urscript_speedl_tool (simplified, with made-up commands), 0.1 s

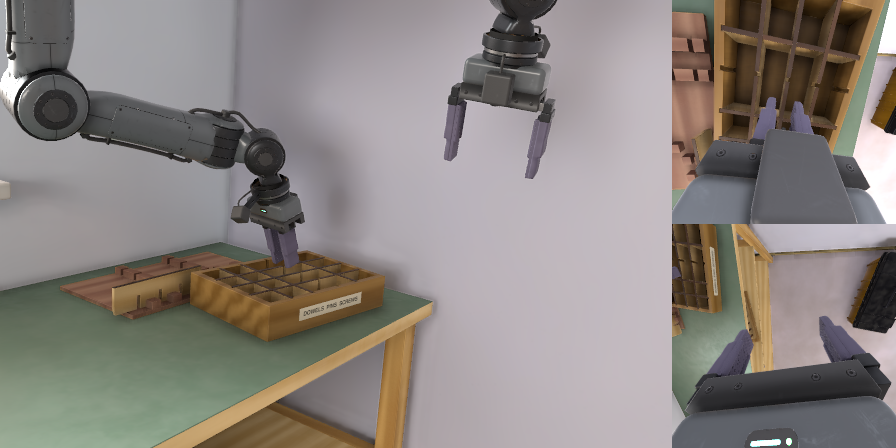R 205 84 829, 1 97 22, 90 9 -42, 94. L -69 330 1165, 22 95 24, 73 0 -68, 24. Base. Camera 420, 2 22 98, 100 -8 0

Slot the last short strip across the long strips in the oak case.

right: speedl(in_tool([0.000, 0.000, 0.000, 0.00, 0.00, 0.00]), a=5)
right: rq_move(0)
left: speedl(in_tool([-0.131, -0.080, -0.072, 0.04, -0.04, -0.13]), a=5)
left: rq_move(190)
set_base([0.000, 0.000, 0.00])
